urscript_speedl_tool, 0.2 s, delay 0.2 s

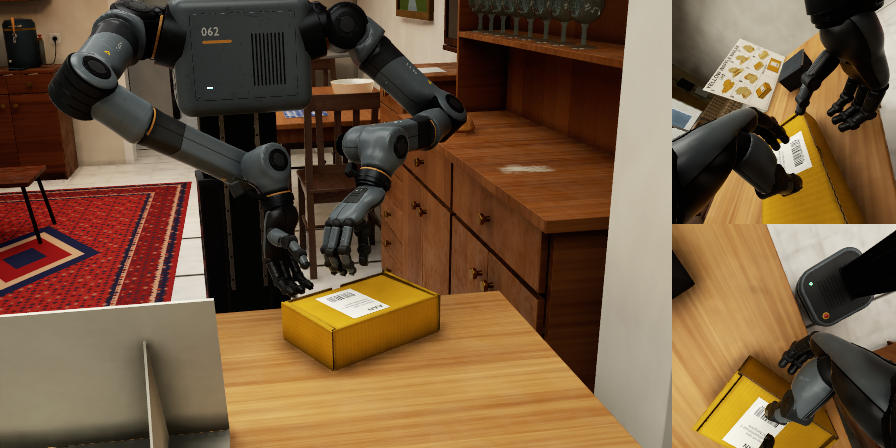R -82 499 1262, 51 50 -70, -29 87 40, 54, tips 16 9 123, 26 79 125, 6 79 125, -15 79 121. L 14 465 1240, 8 99 -13, 69 4 73, 50, tips 18 -13 124, 27 -79 124, 6 -79 124, -15 -79 121. Base. Camera 589, -1 30 95, 100 3 0

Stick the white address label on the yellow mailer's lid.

speedl(in_tool([0.151, -0.138, -0.070, 0.00, 0.00, 0.00]), a=5) # right
rq_move(120) # right
set_thumb([0.000, 0.000, 0.000]) # right
set_index([0.000, 0.000, 0.000]) # right
set_middle([0.000, 0.000, 0.000]) # right
set_ring([0.000, 0.000, 0.000]) # right
speedl(in_tool([-0.097, 0.179, -0.097, -0.03, 0.11, 0.29]), a=5) # left
rq_move(122) # left
set_thumb([0.000, 0.000, 0.000]) # left
set_index([0.000, 0.000, 0.000]) # left
set_middle([0.000, 0.000, 0.000]) # left
set_ring([0.000, 0.000, 0.000]) # left
set_base([0.000, 0.000, 0.00])
